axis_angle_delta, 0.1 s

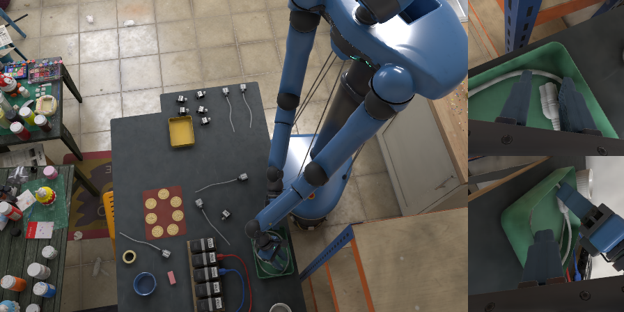R 491 283 49, 47 78 -42, 21 36 91, 0. L 554 418 37, -20 65 -73, 88 45 16, 34. Base. Camera 877 561 1781, -22 -34 -91, -85 53 0

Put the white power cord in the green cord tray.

right position: -0.1 -0.1 -0.2; rotation: -0.44 0.90 0.05 0.4; gripper: 0.1
left position: 0.1 -0.1 2.4; rotation: 0.35 0.82 -0.45 0.1
base: 0.0 0.0 0.0
